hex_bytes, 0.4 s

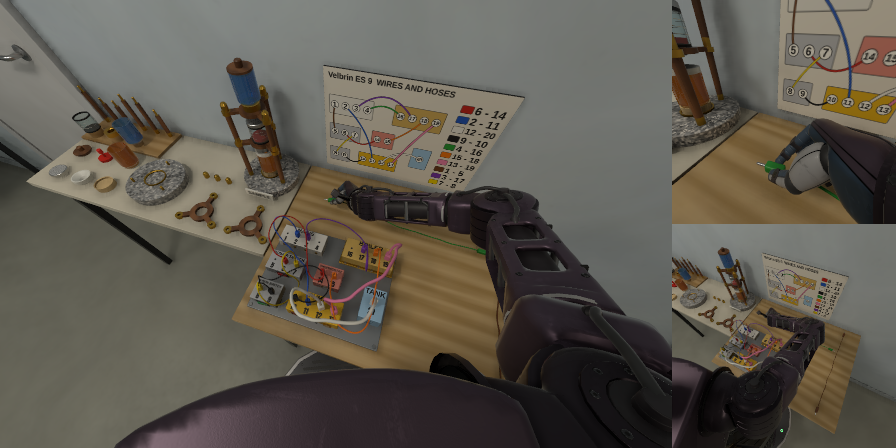R -6 598 474, -58 80 15, 25 -1 97, 1, tips 14 29 105, 14 48 106, 5 38 53, -9 35 47, -18 35 42. Base. Head -5 57. Camera 649, 0 84 54, 100 0 0

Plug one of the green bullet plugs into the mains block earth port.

8CD7DF6E296F601569FFF800800800800800800800800800800800800800800800800800800800800
